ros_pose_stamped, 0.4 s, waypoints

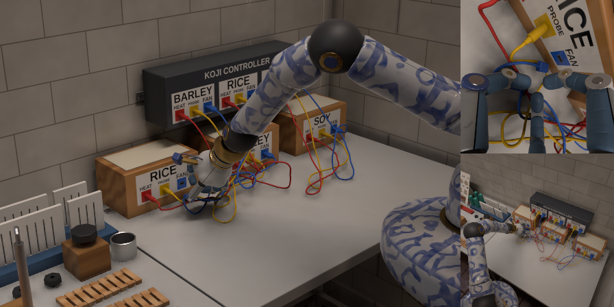R 669 223 850, 67 -2 -74, 35 -88 33, 18, tips 0 -17 133, 15 8 132, -15 9 133. Base. Camera -495 1109 1548, 70 -60 -38, -65 -76 -1
pose: {position: {x: 0.6693, y: 0.2226, z: 0.8499}, orientation: {x: 0.906, y: 0.229, z: 0.344, w: 0.096}}
gripper: {position: 0.0184}
thumb: {thumb_x: 0.0000, thumb_y: -0.0172, thumb_z: 0.1329}
index: {index_x: 0.0148, index_y: 0.0081, index_z: 0.1324}
middle: {middle_x: -0.0152, middle_y: 0.0086, middle_z: 0.1325}
base: {forward: 0.0000, left: 0.0000, turn_left: 0.000}

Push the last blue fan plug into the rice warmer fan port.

pose: {position: {x: 0.6560, y: 0.2227, z: 0.8509}, orientation: {x: 0.912, y: 0.249, z: 0.315, w: 0.082}}
gripper: {position: 0.0235}
thumb: {thumb_x: 0.0000, thumb_y: -0.0193, thumb_z: 0.1328}
index: {index_x: 0.0169, index_y: 0.0093, index_z: 0.1327}
middle: {middle_x: -0.0172, middle_y: 0.0098, middle_z: 0.1328}
base: {forward: -0.0002, left: 0.0000, turn_left: 0.000}
